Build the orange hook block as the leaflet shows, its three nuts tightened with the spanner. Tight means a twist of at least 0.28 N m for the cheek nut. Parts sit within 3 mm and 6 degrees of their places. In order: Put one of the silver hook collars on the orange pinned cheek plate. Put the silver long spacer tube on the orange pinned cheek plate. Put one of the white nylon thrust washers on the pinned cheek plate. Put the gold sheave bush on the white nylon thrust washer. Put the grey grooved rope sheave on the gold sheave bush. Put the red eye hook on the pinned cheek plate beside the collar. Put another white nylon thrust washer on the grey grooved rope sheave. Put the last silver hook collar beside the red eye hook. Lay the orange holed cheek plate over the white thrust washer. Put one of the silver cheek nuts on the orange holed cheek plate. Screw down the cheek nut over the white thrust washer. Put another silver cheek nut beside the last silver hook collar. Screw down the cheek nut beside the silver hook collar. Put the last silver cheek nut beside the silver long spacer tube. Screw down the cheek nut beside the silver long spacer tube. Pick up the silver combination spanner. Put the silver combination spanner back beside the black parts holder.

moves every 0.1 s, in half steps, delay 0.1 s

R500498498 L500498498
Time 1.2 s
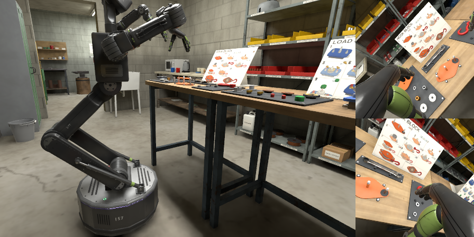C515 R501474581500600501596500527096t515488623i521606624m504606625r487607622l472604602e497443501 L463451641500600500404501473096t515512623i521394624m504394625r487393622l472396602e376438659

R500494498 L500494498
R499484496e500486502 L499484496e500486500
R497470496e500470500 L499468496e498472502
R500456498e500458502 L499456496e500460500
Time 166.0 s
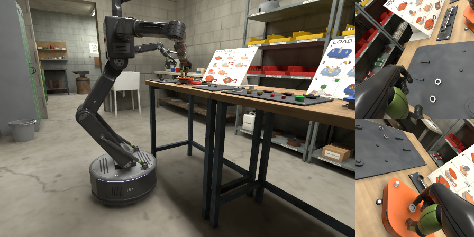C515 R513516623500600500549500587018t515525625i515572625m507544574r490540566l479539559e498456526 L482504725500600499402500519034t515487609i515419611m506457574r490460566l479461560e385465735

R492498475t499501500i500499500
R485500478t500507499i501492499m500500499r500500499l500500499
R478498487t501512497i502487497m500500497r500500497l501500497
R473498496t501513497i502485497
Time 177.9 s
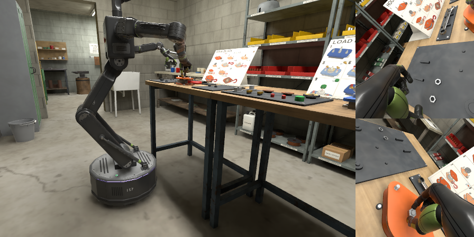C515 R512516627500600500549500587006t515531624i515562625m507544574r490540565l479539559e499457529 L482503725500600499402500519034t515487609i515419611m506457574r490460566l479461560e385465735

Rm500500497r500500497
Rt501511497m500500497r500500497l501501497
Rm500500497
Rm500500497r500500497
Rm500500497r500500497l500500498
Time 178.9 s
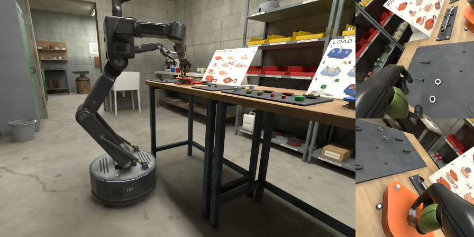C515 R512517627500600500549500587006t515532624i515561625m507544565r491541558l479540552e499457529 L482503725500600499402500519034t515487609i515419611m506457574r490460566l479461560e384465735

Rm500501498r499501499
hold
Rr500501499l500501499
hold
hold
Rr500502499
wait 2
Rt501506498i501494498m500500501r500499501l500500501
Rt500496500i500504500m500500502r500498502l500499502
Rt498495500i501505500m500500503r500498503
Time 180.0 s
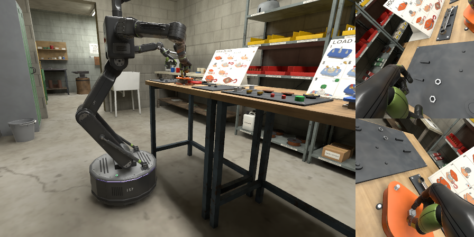C515 R512517626500600500549500587007t515532624i515562625m507545563r490543556l478541551e499457529 L482503725500600499402500519034t515487609i515419611m506457574r490460566l479461560e384465735

Rt494497500i506503500r500499503l501499502
Rt489501500i510499500m500500502l501500502
Rt487505500i512494500m500499502r500500502
Rt491507500i508493500
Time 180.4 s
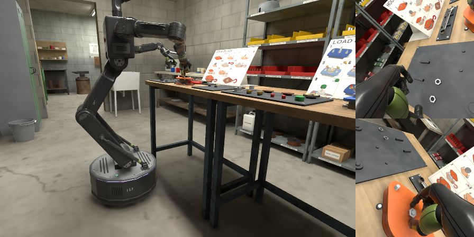C515 R512517626500600500549500587011t507529624i523564625m507545566r490541560l479540554e499457529 L482503725500600499402500519034t515487609i515419611m506457574r490460566l479461560e385465735

Rt499509500i502492499m500500502r500500501l500500501
Rt507512499i496489497r500500501
Rt510513498i493488496
Rt511508499i495492498m500500501r500500501
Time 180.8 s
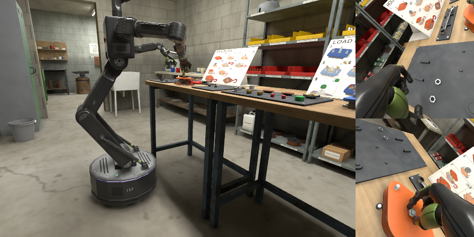C515 R512517626500600500549500587000t503537624i527555624m507545568r490541561l478540555e499457529 L482503725500600499402500519034t515487609i515419611m506457574r490460566l479461560e385465735

Rt511507499
Rt512507498i496493497l501500501
Rt512508497
Rt513509497i495492496
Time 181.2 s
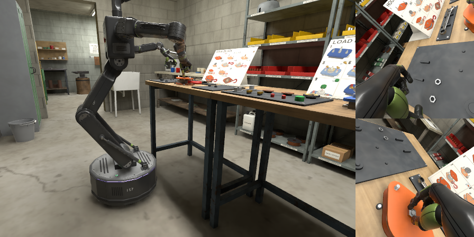C515 R512516626500600500549500587000t505535624i524556625m507545569r490541562l479540555e499457529 L482503725500600499402500519034t515487609i515419611m506457574r490460566l479461560e385465735

Rt513510497i495491496
Rt513511497i495491496
Rt514512496
hold
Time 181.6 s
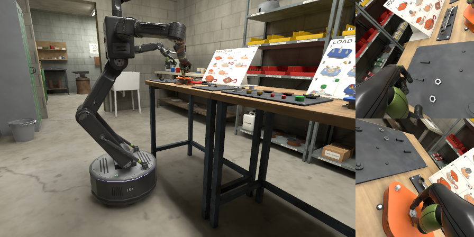C515 R512517627500600500549500587004t506533624i518559625m507545569r490541562l479540556e499457529 L482503725500600499402500519034t515487609i515419611m506457574r490460566l479461560e385465735

Rt510511497i499491497
Rt509503499i499498499r500500501
Rt509496500i498505500
Rt509496500i498506500
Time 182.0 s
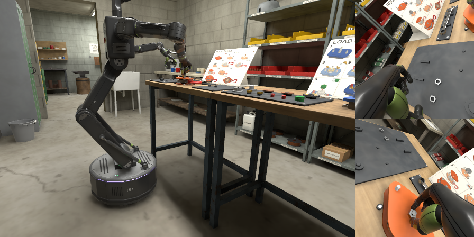C515 R512517627500600500549500587007t509531624i516561625m507545569r490541562l479540556e499457529 L482503725500600499402500519034t515487609i515419611m506457574r490460566l479461560e384465735

Ri499504500
hold
Rt499499501
Rt499500500
Rm500500501
Rt499500500i500501500m499499504r500499503l500499502
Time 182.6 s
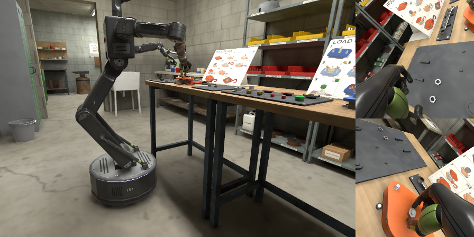C515 R512517626500600500549500587012t515528624i515565625m507545569r490541563l479540556e499457529 L482503725500600499402500519034t515487609i515419611m506457574r490460566l479461560e385465735

Rl500498503
Rm499499504r500499503
Rm500500502l500500502 Lt501502504i499497505
Lt502509511i499489511
Lt501517514i499480513
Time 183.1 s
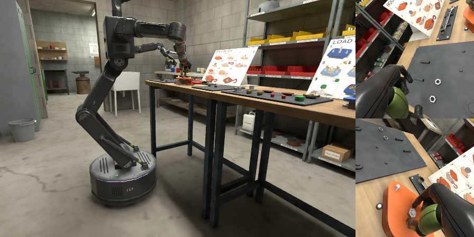C515 R512517626500600500549500587013t515527624i515567625m506543574r490540566l479539559e499457529 L482503725500600499402500519035t515487610i515418612m506457574r490460566l479461560e385465735

Lt498521509i501481507
Lt499515504i501491502
Lt501509500i501497499
Lt500504500
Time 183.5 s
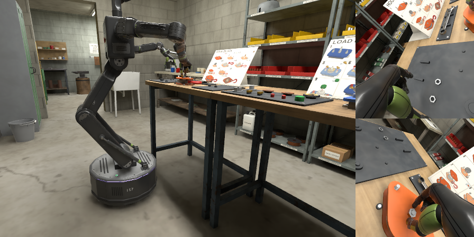C515 R512517626500600500549500587013t515527624i515567625m506544574r490540566l479539560e499457529 L482503725500600499402500519066t515508623i515398625m506457574r490460566l479461560e385465735

Li500496499
hold
Rt500499500i500501500
hold
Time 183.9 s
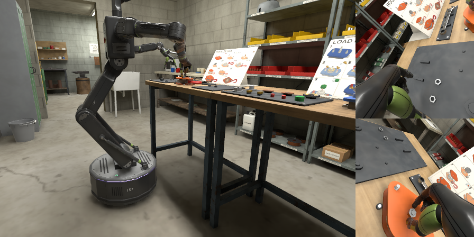C515 R512517626500600500549500587013t515527624i515567625m506544574r490540566l479539560e499457529 L482503725500600499402500519071t515512623i515396624m506457574r490460566l479461560e385465735

R500492498 L498502498t500489501i500511501
R499474496e501480496 L500516498t500484502i500517502
R504456489 L499532496t500485501i500515501
R519444465 L499552494t500488500i500513500
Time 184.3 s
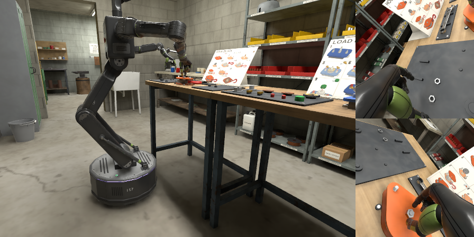C515 R513513626500600500549500587014t515526624i515568625m506544574r490540566l479539560e499455529 L482506725500600499402500519053t515500625i515408625m506457574r490460566l479461560e384465735

R536444440500498500500 L499564496t500490500i500511500
R547460420 L499554496t500488500i500512500
R552476413500496500500 L499534496t500489500i500512500
R554484411 L499514496t500490500i500507500
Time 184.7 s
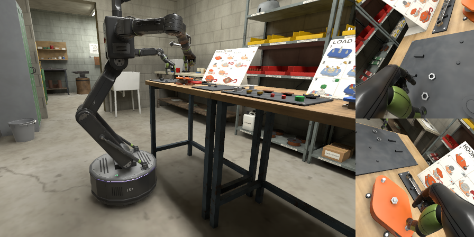C515 R521504613500600500548500588014t515526624i515568625m506544574r490540566l479539560e494450518 L482518725500600500402500519032t515487625i515422626m506457574r490460566l479461560e384469734

R556486411500496500500 Lt500491500i500505500
R556486411500496500500 Lt500500499i500504499
R554486411500496500500 Lt501494498i501512498m500500498r500500498l500500498
R554486411498496500500e475492469 Lt500497499i500504499m500500501r500500499l500500499
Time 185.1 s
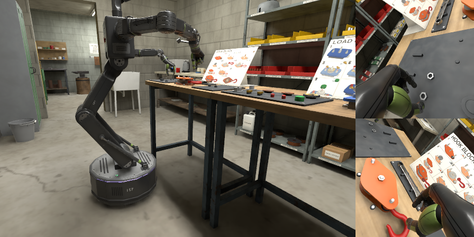C515 R533501594500600501545499589014t515526624i515568625m506544574r490540566l479539560e487449507 L482519724500600500402500519021t515479624i515430625m506457574r490460566l479461560e384470734

R554486411498496500500 L498498498t501489498i501508498m500500499r500500498l500500498
R554486411500496500500 Lt500500501i500499501m500500501r500500501l500500501
R552488413500496500500 Lt501494499i501506499m500500498r500500499l500500499
R554486411498496498500 Lt499505502i499494502m500500501r500500501l500500501
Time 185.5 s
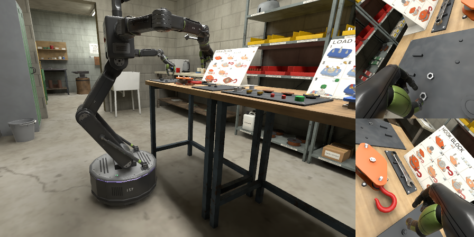C515 R544498575499600501543499590014t515526624i515568625m506544574r490540566l479539560e482448501 L482519724500600500402500519011t515473623i516436624m507457573r490460565l479461559e384470734

R552486413498496498500 Li499494501r500500501
R547490422
R539496434500498500500
R528506453
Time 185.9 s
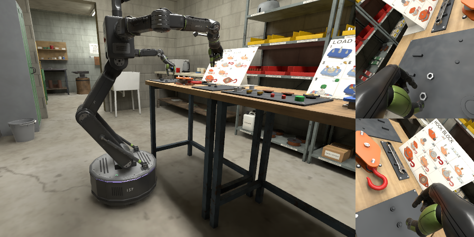C515 R555496558500600501541499591014t515526624i515568625m506544574r490540566l479539560e481449501 L482519724500600500402500519018t515476625i515431625m507457574r490460566l479461559e384470734

R514516474
R504512489
hold
R498496500
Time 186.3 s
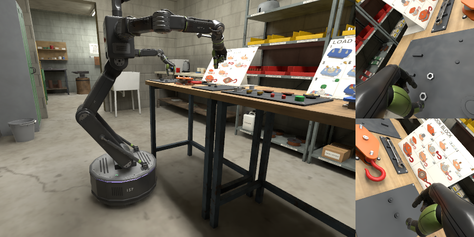C515 R558499553500600501540499592014t515526624i515568625m506544574r490540566l479539560e482450502 L482519724500600500402500519018t515476625i515430625m507457574r490460566l479461559e384470734

hold
L498500500500498500500
L498504500500490500500
L500508500500480500500
L500510502500472500500
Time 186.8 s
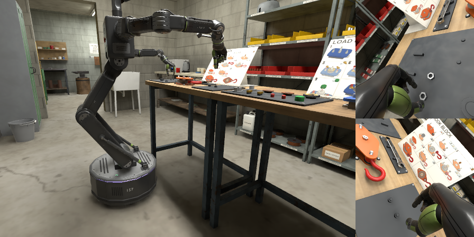C515 R559498553500600501540499592014t515526624i515568625m506544574r490540566l479539560e482450502 L482520724500600500401500514018t515476625i515430625m507457574r490460566l479461559e384470734

L500512500500468500500
L500512500500466500500
L500512500502466500500
L498518502502470500500
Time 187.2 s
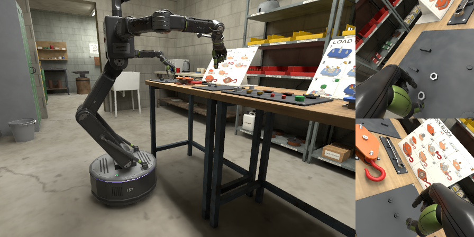C515 R559498553500600501540499592014t515526624i515568625m506544574r490540566l479539560e482450502 L483523725500600500400500490018t515476625i515430625m507457574r490460566l479461559e384471733

L498522500500476500500
L498520500500486500500
L498514500
L498506500
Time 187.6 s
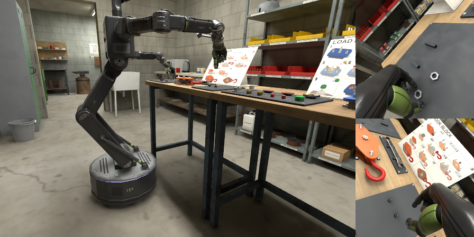C515 R559498553500600501540499592014t515526624i515568625m506544574r490540566l479539560e482450502 L483527725500600500403500476018t515476625i515430625m507457574r490460566l479461559e384474732

Lt500499499
Lt501492500i500505500
Lt501493500
Li500505500
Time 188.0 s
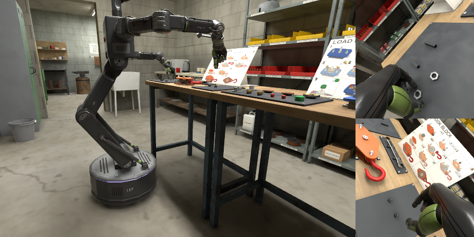C515 R559498553500600501540499592014t515526624i515568625m506544574r490540566l479539560e482450502 L483528725500600501403500476015t515474625i515432626m507457574r490460566l479461559e384474732

Lt500494500i500506500
Lt500494499i500505500
Lt500493499i500506500
Lt500493499i501506500
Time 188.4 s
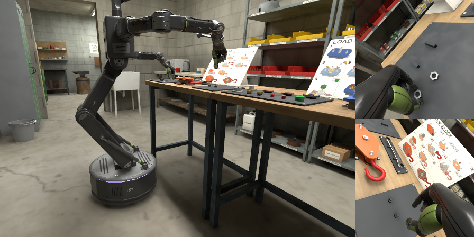C515 R558498553500600501540499592014t515526624i515568625m506544574r490540566l479539560e482450502 L483527725500600501403500476008t515470625i515438626m507457574r490460566l479461559e384474732

Lt501494498i501505498
Lt501488496i502509496m500500497r500500497l500500498
Lt501483494i502514494
Lt501484495m500500497l501500497
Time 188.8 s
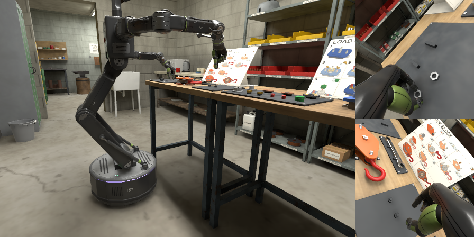C515 R559498553500600501540499592014t515526624i515568625m506544574r490540566l479539560e482450502 L483528725500600501403500476006t515469624i516439625m507457573r490460565l478461558e384474732

Lm500500497r500500497
Lm500500497l501499498
hold
Lt502485496m500500497r500500497l500500498
L498498500
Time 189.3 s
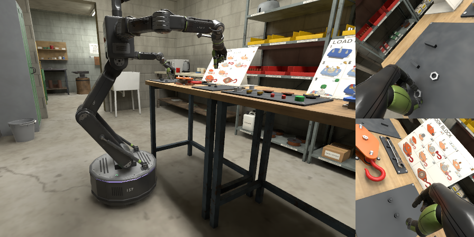C515 R559498553500600501540499592014t515526624i515568625m506544574r490540566l479539560e482450502 L483528725500600501403500476005t515468624i516440625m507456568r490460561l479460555e384474732

L498484500m500500497r500500497l500500498
L498460500
L498426498m500500497r499499498l500499498
L502408486500504500500
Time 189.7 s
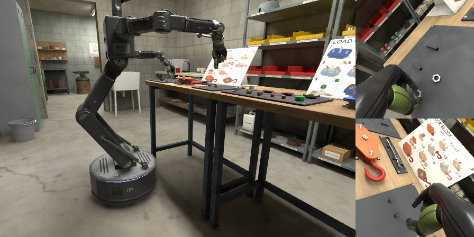C515 R559498553500600501540499592014t515526624i515568625m506544574r490540566l479539560e482450502 L483522725500600501403500476005t515468624i516439625m507456565r491460558l479460553e384473732

L512414460500506500500e527476506
Re504492501 L522438432500506500500m500499499r500499499l500499499
L528468413500508502500
L530488405500508502500
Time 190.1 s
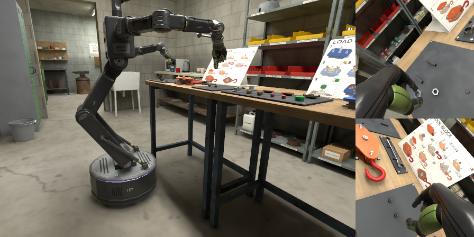C515 R559498553500600501540499592014t515526624i515568625m506544574r490540566l479539560e482449502 L487507714500600500402500480006t515468624i516439625m507456563r490459557l478459551e390469733

L532494402500508500500r500498499
L534496402500510500500
L532496402500512500500
L532498400500512500500
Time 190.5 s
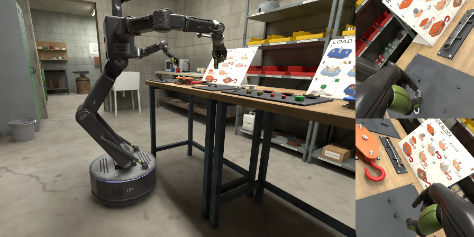C515 R559498553500600501540499592014t515526624i515568625m506544574r490540566l479539560e482449502 L495506693499600501401499487006t515468624i516439625m507455563r490457556l478458551e404473729

L532498400502510498500
L532498402502510498500
L532498402500510500500e572504451
L532498402500512500500
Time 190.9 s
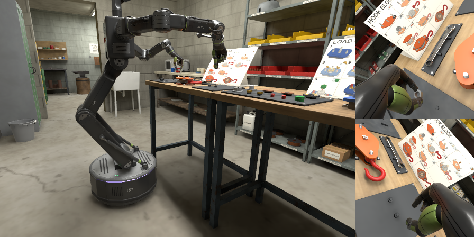C515 R559498553500600501540499592014t515526624i515568625m506544574r490540566l479539560e482449502 L502506672500600502400500495006t515468624i516439625m507455563r490457556l478458551e420477720

L532496402500512498500
L530498403500510500500
L532496402500510500500
L532496402500510498500
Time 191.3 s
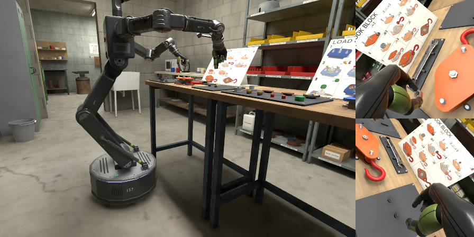C515 R559499553500600501540499592014t515526624i515568625m506544574r490540566l479539560e482449501 L510506650499600502400499503006t515468624i516439625m507455563r490457556l478458551e435478707

L530496403500510498500
L530496405500508500500e551486424
L532498402500508500500e549482420
L530500405500508498500e543484419
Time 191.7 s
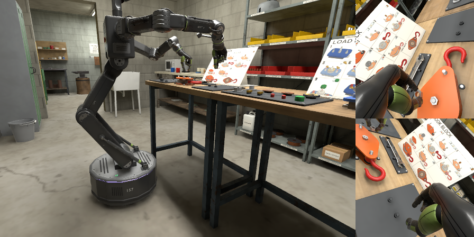C515 R559498553500600501540499592014t515526624i515568625m506544574r490540566l479539560e482449501 L518506629499600502400499510006t515468624i516439625m507455563r490457556l478458551e447476692

L526508415500506498500e534476430
L520518432500504498500e529464447
L510528460e518470471
L502532486e506488489
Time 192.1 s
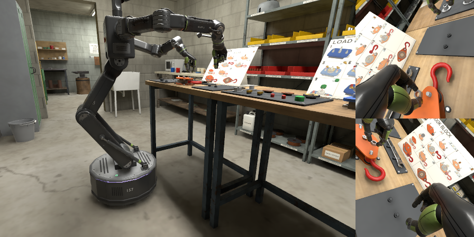C515 R559498552500600501540499592014t515526624i515568625m506544574r490540566l479539560e482449501 L524509612500600503401499514006t515468624i516439625m507455563r490457556l478458551e455471677

L498520498e501500496
Le500502498
hold
hold
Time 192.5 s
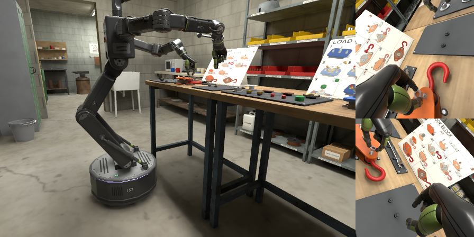C515 R559498553500600501540499592014t515526624i515568625m506544574r490540566l479539560e482449501 L524513612500600502401500514006t515468624i516439625m507455563r490457556l478458551e455469676

hold
L496500499
L491504495498502502500e503494495
L491506495e504490497
L496504501e504490497
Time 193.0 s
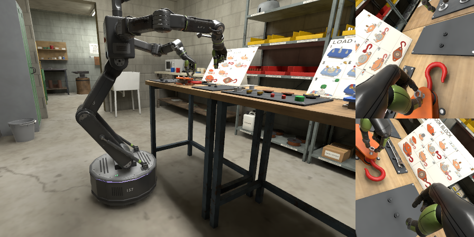C515 R559498553500600501540499592014t515526624i515568625m506544574r490540566l479539560e482449501 L524514611499600502401499514006t515468624i516439625m507455563r490457556l478458551e455469676

L498506502e504492497
L501508504e502496498
L498510502
L498506500
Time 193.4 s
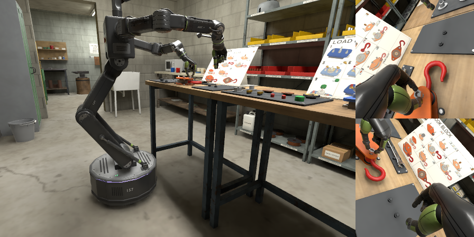C515 R559498553500600501540499592014t515526624i515568625m506544574r490540566l479539560e482449501 L524516611499600502401499514006t515468625i516440625m507455563r490457556l478458551e456467677

L496504501
L496498501
hold
L498498502
hold
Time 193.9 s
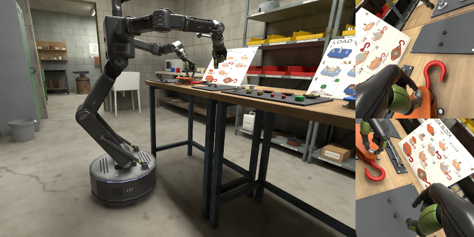C515 R559498553500600501540499592014t515526624i515568625m506544574r490540566l479539560e482449501 L524516611499600502401499514006t515468625i516440625m507455563r490457556l478458551e456468677

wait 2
Lt501489497i502510497
Lt500497499i500503499
Lt500501500i500499500
Lt500503500i500497500
Lt500506500i500495500m500500501
Lt500507500i500492500m500502504r500501502l500500503
Lt500505500i500494500m500501507r500502506l500501504
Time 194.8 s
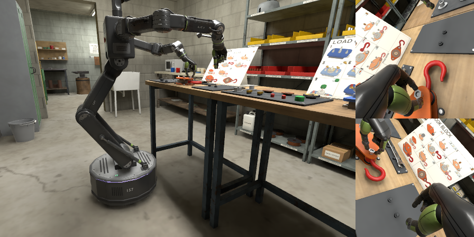C515 R559498553500600501540499592014t515526624i515568625m506544574r490540566l479539560e482449501 L524516611499600502401499514011t515472625i516437625m507455563r490457556l478458551e456468677

Lt500502500r500502504l501503504
L494498501m499500506r500502506l501502505
L488500502m499500505r500501505l500500503
L482502501t500499500l500500503
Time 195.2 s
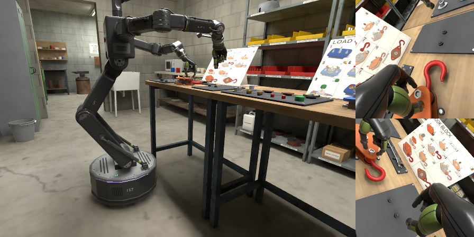C515 R559498553500600501540499592014t515526624i515568625m506544574r490540566l479539560e482449501 L524516611499600502401499514018t515476625i516431625m507457570r490459561l479461556e455468677

L481502493i499500500
L482500485r500500501
L478498485r500500501l501500501
L473498492i500504500
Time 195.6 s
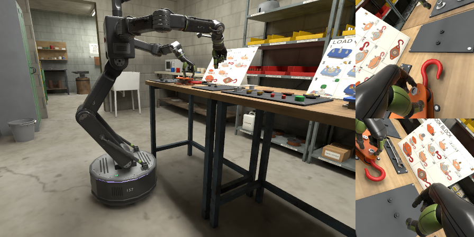C515 R559498553500600501540499592014t515526624i515568625m506544574r490540566l479539560e482449501 L521517609499600502401499514019t515476625i515427626m506457574r490460565l478461559e455469677

L470498504i501506500
L474498514i501508499
L481498525i500509499
L491500532i499507499
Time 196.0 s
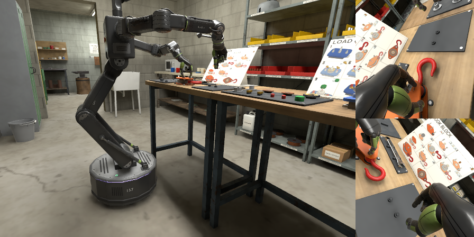C515 R559499552500600501540499592014t515526624i515568625m506544574r490540566l479539560e482449501 L516517608499600501401499515018t515476625i516428626m506457574r490460566l479461559e454470679

L503500534
L512500527i499499500
L519498517i499496501
L521498507i499495501
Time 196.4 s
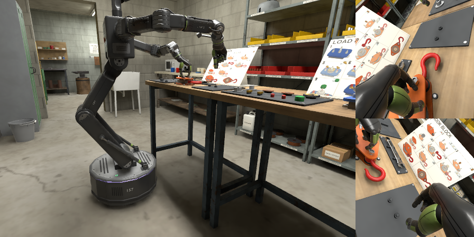C515 R559498553500600501540499592014t515526624i515568625m506544574r490540566l479539560e482449502 L516517614499600502401499515014t515476625i516437625m506457574r490460566l479461559e453470683

L521498495i499493501
L520498487i499492501
L513496480i499492501
L504496475e510492474
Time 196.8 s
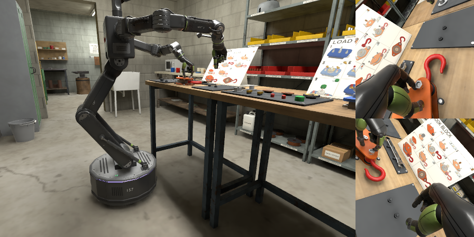C515 R559498553500600501540499592014t515526624i515568625m506544574r490540566l479539560e482449502 L521518614499600502401498514016t515475625i515433625m506457574r490460566l479461559e454470681

L492496475i500498500
L485496480i501501500
L478498487i501502500
L473498496i501504499
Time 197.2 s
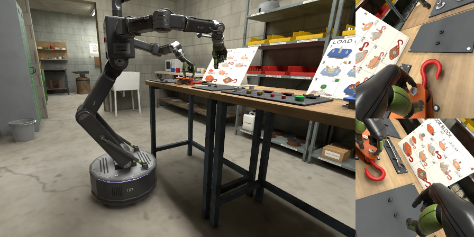C515 R559499552500600501540499592014t515526624i515568625m506544574r490540566l479539560e482449501 L521517609499600502401499514019t515475625i515427626m506457574r490460566l479461559e455469677

L475498506i500504499
L478498513i500506499
L481498523i500507499
L490498530i499506499
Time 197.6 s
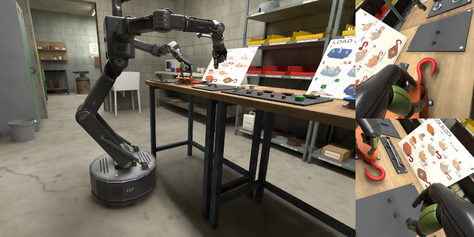C515 R559499552500600501540499592014t515526624i515568625m506544574r490540566l479539560e482449501 L516517608499600501401499515018t515476625i516428626m506457574r490460566l479461559e454470679

L503500534
L512500529i498499500
L519500521i498496501
L522498511500498500500i498494501
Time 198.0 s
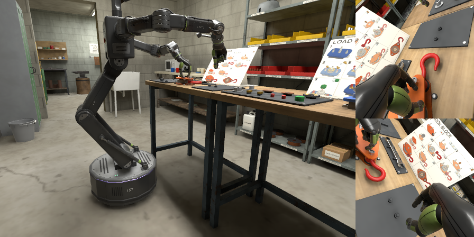C515 R558498553500600501540499592014t515526624i515568625m506544574r490540566l479539560e482449502 L515517614499600501401499515013t515476625i516438624m506457574r490460566l479461559e453470683

L514498502i499495501
Li499495501
Li499495501
Li499496500
